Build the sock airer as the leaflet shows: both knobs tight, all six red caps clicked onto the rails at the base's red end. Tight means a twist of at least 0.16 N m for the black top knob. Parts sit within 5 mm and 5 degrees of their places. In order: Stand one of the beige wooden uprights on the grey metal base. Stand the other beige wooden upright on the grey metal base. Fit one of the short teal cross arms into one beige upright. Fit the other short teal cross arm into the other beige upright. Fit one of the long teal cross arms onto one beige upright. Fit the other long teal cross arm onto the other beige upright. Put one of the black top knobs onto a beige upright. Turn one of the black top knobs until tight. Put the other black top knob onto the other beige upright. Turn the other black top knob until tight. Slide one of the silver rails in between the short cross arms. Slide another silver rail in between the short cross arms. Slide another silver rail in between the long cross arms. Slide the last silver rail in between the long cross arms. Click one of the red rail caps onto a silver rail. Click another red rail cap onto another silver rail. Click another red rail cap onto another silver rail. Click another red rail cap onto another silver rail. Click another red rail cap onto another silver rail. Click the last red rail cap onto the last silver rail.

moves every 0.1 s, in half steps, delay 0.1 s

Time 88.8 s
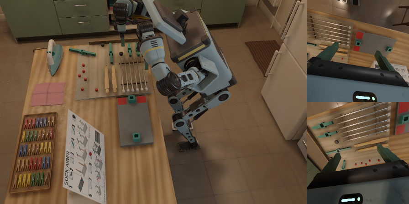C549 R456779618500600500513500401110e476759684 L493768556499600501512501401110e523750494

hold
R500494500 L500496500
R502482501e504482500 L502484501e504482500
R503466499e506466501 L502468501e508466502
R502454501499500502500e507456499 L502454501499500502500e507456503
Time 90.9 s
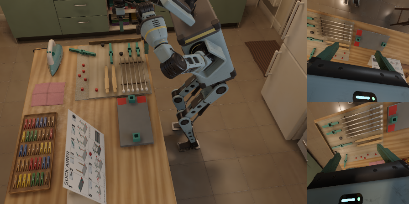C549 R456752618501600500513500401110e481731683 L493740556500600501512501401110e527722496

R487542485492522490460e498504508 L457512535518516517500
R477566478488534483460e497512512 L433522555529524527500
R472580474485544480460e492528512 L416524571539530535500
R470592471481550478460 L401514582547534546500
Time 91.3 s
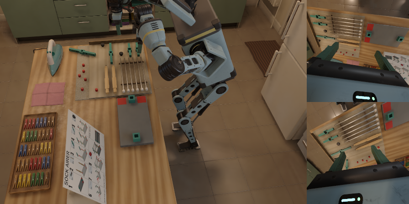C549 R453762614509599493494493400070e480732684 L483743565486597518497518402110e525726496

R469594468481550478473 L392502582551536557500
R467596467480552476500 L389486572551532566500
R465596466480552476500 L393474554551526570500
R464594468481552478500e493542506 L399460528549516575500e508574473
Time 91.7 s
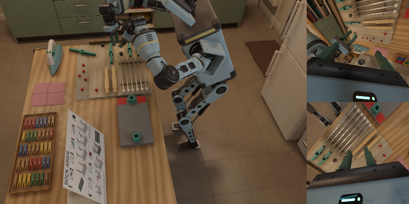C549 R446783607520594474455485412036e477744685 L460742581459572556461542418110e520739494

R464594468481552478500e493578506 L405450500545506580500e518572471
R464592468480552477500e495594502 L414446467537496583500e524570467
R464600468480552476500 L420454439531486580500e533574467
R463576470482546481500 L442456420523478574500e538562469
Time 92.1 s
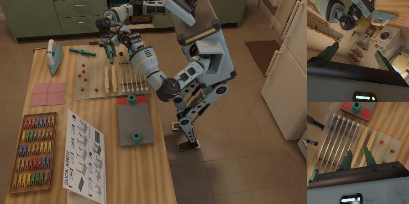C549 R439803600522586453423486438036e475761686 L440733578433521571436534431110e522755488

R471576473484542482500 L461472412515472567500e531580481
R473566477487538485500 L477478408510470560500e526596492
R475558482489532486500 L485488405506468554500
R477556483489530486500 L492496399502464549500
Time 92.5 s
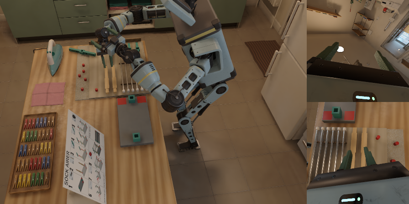C549 R432819595516577439406492465036e476773685 L432727559420479556441512420110e529771484

R479548484490526489500 L500500394498460547500
R484538486493520492500 L514508388493456548500
R487528490494516493500 L524514381490452546500
R492518494497510497500 L541524373485444546500
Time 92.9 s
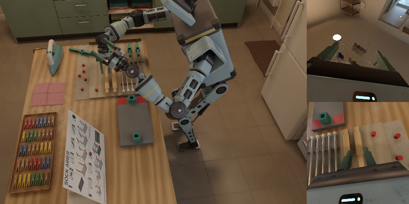C549 R428828591511572431402499483036e477780683 L434728536419452533466492406110e535795488

R496506498498504499500 L558532366478434547500
L574542373468430545500
L589548385464428540500
L600552403459428536500
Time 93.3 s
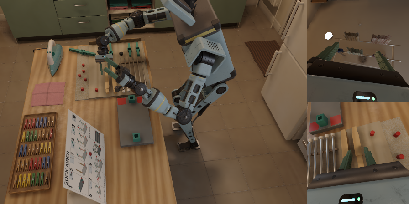C549 R427830591510571430401500486036e478782682 L447736509428431509518469407110e546819501

L605552421453430531500
L609552440445432528500
L612552457443434524500
L610554476438438520500
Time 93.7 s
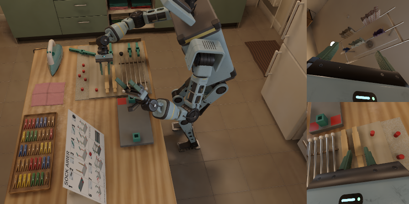C549 R428830591510571430401500486036e478782682 L470748494441419504566449445110e559834516

L608556490435444516500
L604560504430450514500
L601564516424452511500
L596566527421460508500
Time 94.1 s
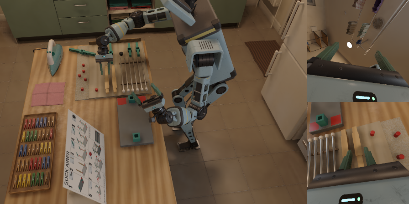C549 R427830591510571430401500486036e478782682 L493760493444420522582444505110e573839525

L592572534420466502500
L593580536417474499500
L595586537414482495500
L592586534417492493500
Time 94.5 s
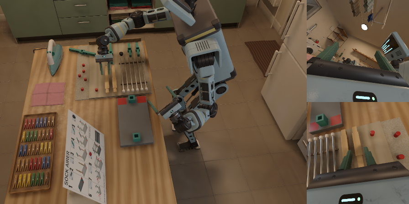C549 R428830591510571430401500486036e478782682 L513777500435442550575462554110e590839528

L588580530425498492500
L584574523433502489500
L578566518442506487500
L563552511453508487500
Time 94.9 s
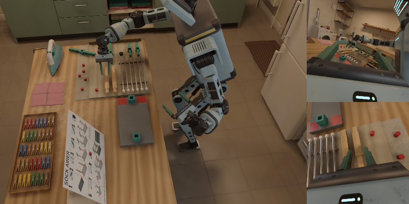C549 R428830591510571430401500486036e478782682 L531793506431481569572490569110e606833528

L547538508467508491500e538478493
L527522504480504495500e528482496
L511508501
L502502501
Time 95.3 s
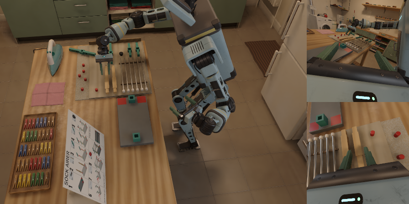C549 R428830591510571430401500486036e478782682 L540800508433500574574500567110e615829527

R500502500
hold
hold
hold
R503516484
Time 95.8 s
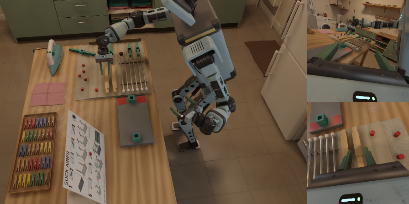C549 R427830591510571430401500486036e478782682 L540800508433500574574500567110e615828527

R506534468
R510546454
R508546453500500500500
R508542459
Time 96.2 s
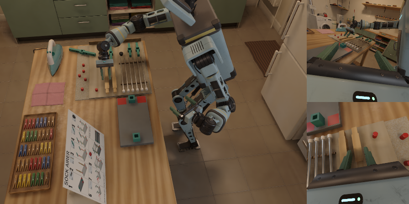C549 R429837584510571430401500486036e479785676 L540800508433500574574500567110e615829527

R505532469
R504516482500500500500
hold
hold
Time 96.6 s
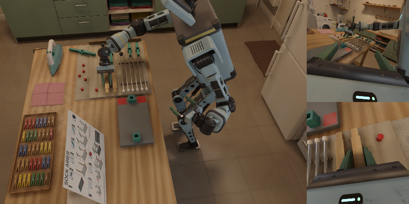C549 R430843578511571430401501485036e480788668 L540800508433500574574500567110e615829527

hold
hold
R497500501500500500464
hold
R500500500
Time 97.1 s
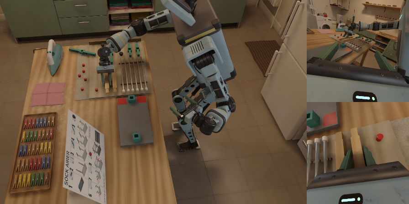C549 R430843578511571430401501485028e480788668 L540800508433500574574500567110e615828527

hold
hold
hold
R501474498
R505446498500504496500
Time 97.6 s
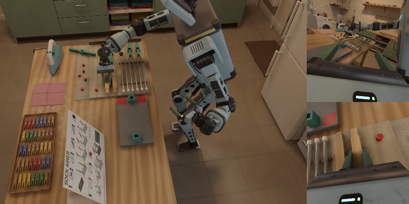C549 R430842578511571430401501485026e480788668 L540800508433500574574500567110e615828527

R519426491502514486500
R536424484504526473500
R549438479504536462500
R557462478507544457500
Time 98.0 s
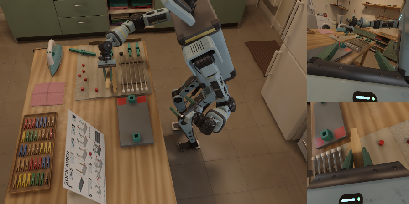C549 R435827576511571430401514500026e478782674 L540800508433500574574500567110e615828527

R556476475506546454500
R550478477506546454500
R544480481506546454500
R539482483506544454500e496470505
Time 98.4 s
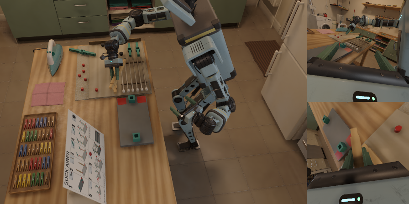C549 R447822571510571430417545533026e476776678 L540800508433500574574500567110e615829527

R534486485506546454500
R530486487506546454500
R527486488506546454500
R525488489507544452500
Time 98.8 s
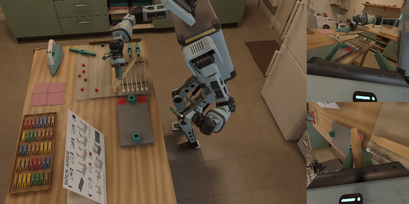C549 R454819568510570430451565558026e475770679 L540800508433500574574500567110e615829527

R522490490506544454500
R519492491508546455500
R519490491508546455500
R520490490506546454500
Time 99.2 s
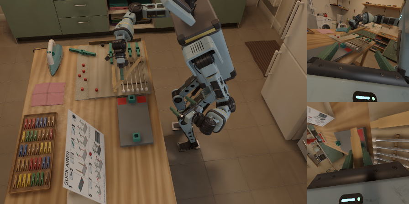C549 R459817566510571430497571571026e475765678 L540800508433500574574500567110e615829527

R519492491506544454500
R519490491506544454500
R519490491508546455500
R521490492508546455500
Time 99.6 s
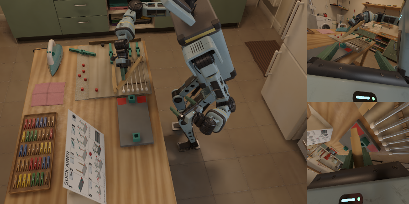C549 R463815564511570430543560567026e475760676 L540800508433500574574500567110e615829527

R521490492506546454500
R519490491506546454500e504460486
R519490491506546454500
R519490491508544455500
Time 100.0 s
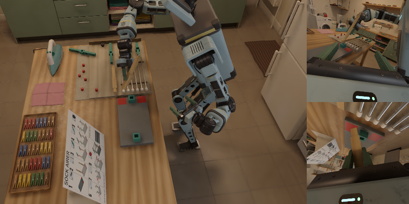C549 R467813562510570430580536547026e475752674 L540800508433500574574500567110e615829527

R519492491507542457500
R517492492505538460500
R513494495503530470500
R508496497503522479500
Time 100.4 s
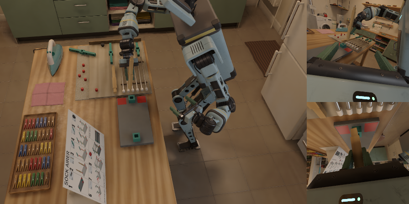C549 R471811560511571430597507522026e477744670 L540800508433500574574500567110e615829527

R505498498
hold
R500498500500500500500
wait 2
B500502500
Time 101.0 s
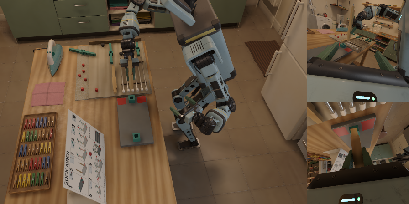C549 R472811560510571430599500514026e478741669 L540800508433500574574500567110e615829527

B500505500
B500509500
B500513500
B500516500
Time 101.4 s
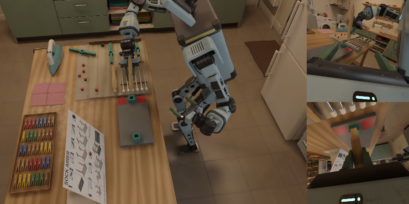C549 R472811558510571430599500515026e478741667 L540800506433500574574500567110e615829525

B500520500
B500523500
B500526500
B500528500
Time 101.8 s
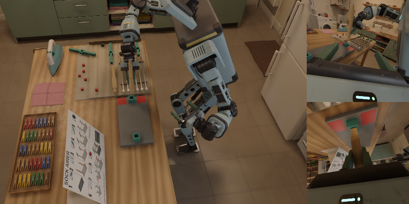C549 R473811550510571430599500515026e479741659 L541800498433500574574500567110e617829517

B499531500
B499533500
B500535500
B500536500
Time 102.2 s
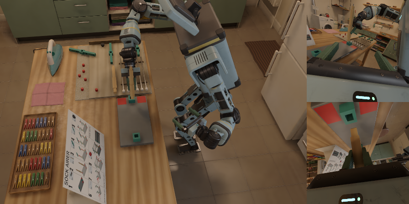C549 R475811537510571430599500515026e481741646 L543800485433500574574500567110e618829504

B500537500
B500538500
R500500500 B500539500
B499539501
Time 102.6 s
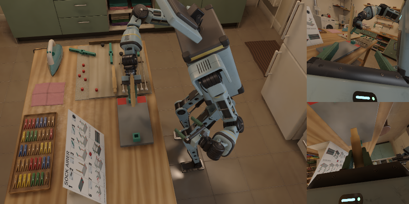C549 R477811521510571430599500515026e483741630 L545800469433500574574500567110e620829488

B499539501
B500538500
B500538500
B500536500
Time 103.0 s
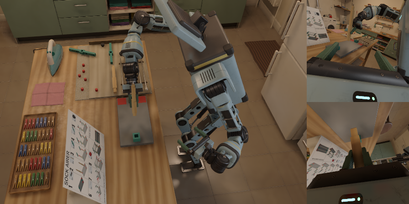C549 R479811504510571430599500515026e485741613 L548800452433500574574500567110e623829472

B500534500
B500532500
B500530500
B500528500
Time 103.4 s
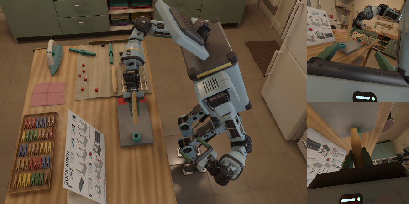C549 R481811489510571430599500515026e487741598 L550800437433500574574500567110e625829457

B500525500
B500522500
B500518500
B499515500
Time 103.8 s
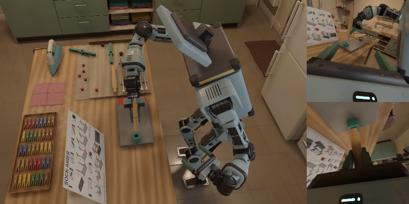C549 R483811478510571430599500515026e488741587 L551800426433500574574500567110e626829446

B499512500
B500508500
B500504500
hold
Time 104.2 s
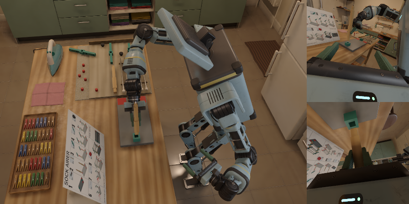C549 R484811473510571430599500515026e489741582 L552800421433500574574500567110e627829440

hold
hold
hold
hold
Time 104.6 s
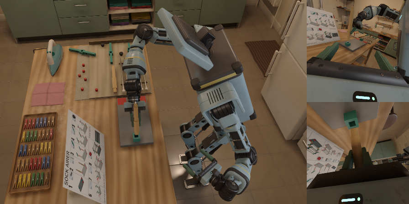C549 R484811473510571430599500515026e489741582 L552800421433500574574500567110e627829440

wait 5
R497510501
R497518501
R497522501
R497518501
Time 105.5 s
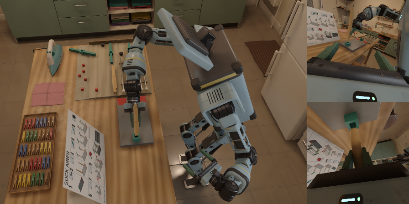C549 R483813473511571430599500515026e489743582 L552800421433500574574500567110e627829440

hold
hold
hold
R500502500
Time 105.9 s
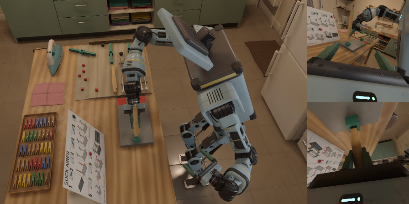C549 R483815473510571430599500515026e489744581 L552800421433500574574500567110e627829440

R500508500
R500512500
R500512500
R500510500
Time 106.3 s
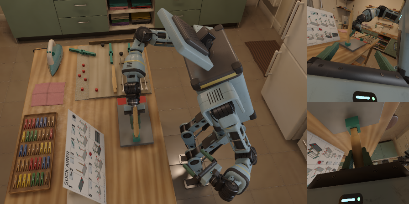C549 R483817473510571430599500515026e489745581 L552800421433500574574500567110e627829440

R500510500
R500512500
R500512500
R500510500
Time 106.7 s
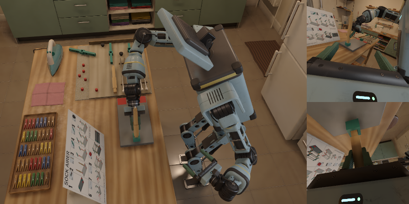C549 R483820473511571430599500515026e488747581 L552800421433500574574500567110e627829440

R500510500
R500512500
R500512500
R500510500
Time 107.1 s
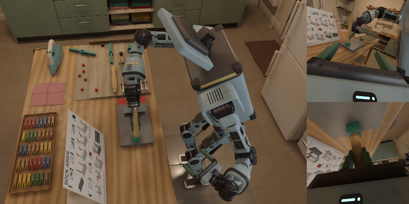C549 R483822473510571430599500515026e488748580 L552800421433500574574500567110e627829440

R500510500
R500512500
R500512500
R500500500
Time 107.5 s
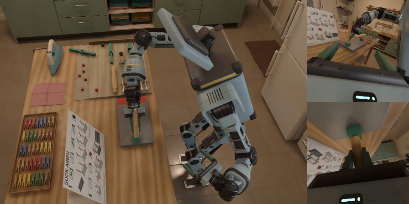C549 R483824473510571430599500515026e488750580 L552800421433500574574500567110e627829440

hold
hold
hold
hold
hold
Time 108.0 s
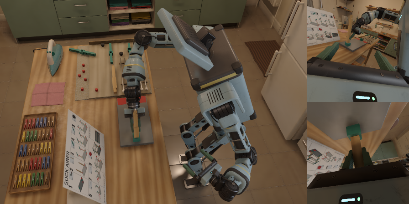C549 R483824473510571430599500515026e488750580 L552800421433500574574500567110e627829440

R500500500500500500515
R500500500501500498510
hold
hold
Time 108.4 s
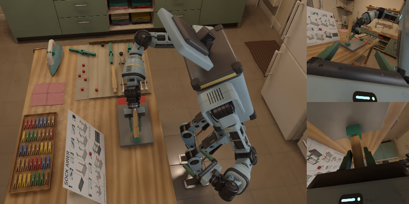C549 R483824473511571430599499515036e488750580 L552800421433500574574500567110e627829440

R499500502
R498486514
R496468533
R490446555499498502500
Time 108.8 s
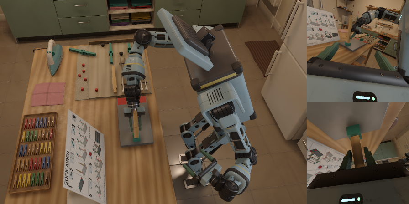C549 R483822475511571430599499515036e488749581 L552800421433500574574500567110e627829440

R489436572498494504500
R482452582497482516500
R475482583496468533500
R472504580494458541500
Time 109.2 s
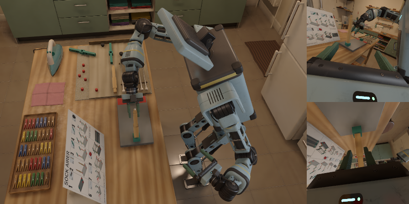C549 R479811491511571430597508523036e489743597 L552800421433500574574500567110e627829440

R472512575495454544500
R473514573495456544500
R471514572493456543500
R471514572493456543500
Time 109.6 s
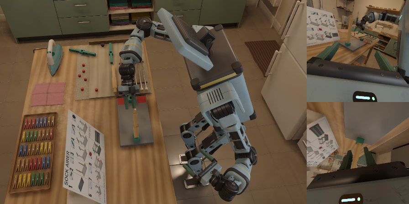C549 R473813507510571430576539551036e490751614 L552800421433500574574500567110e627829440

R471516572495454544500
R474514572495454544500
R471514572493456543500
R470514574492456545500
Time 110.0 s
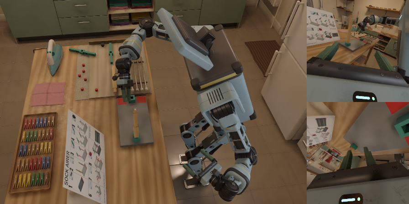C549 R467816523511571431539561569036e495761627 L552800421433500574574500567110e627829440

R473516573494456546500
R473516573494454546500
R472514571495454544500
R472514571493456543500
